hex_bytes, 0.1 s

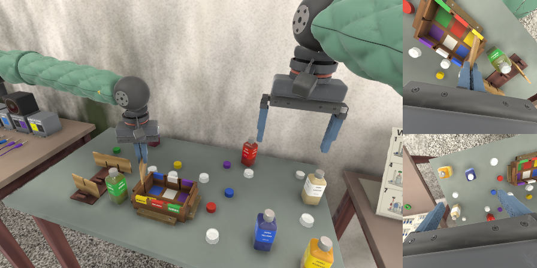R 183 215 350, 0 100 0, -96 0 29, 110. L -173 389 512, 0 100 0, -99 0 -12, 4. Camera 556, 1 50 86, 100 -2 0

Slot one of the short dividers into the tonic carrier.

7FE7FA8038008008010008416E98687EA7F893CFF2
